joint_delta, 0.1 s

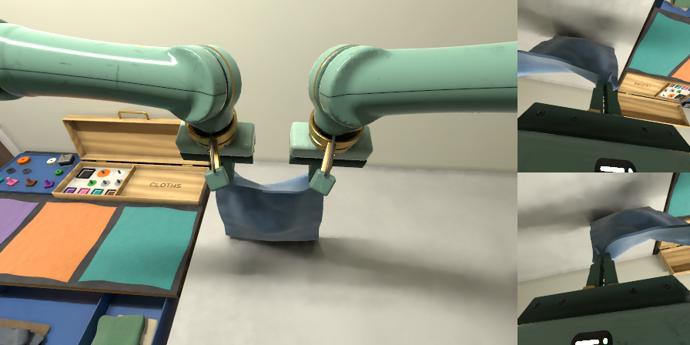R joints 112 21 -102 107 114 -93 110, 462 -43 1141, 31 2 -95, -7 100 0, 4. L joints 112 35 -102 117 113 -97 116, 450 123 1137, 31 2 -95, -7 100 0, 4. Torso joints 409. Base. Head 9 43. Camera 125 13 1452, 72 11 -68, 15 -99 0

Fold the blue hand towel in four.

R493497480495484525489499 L493495480489487525484499 T519 B500500500
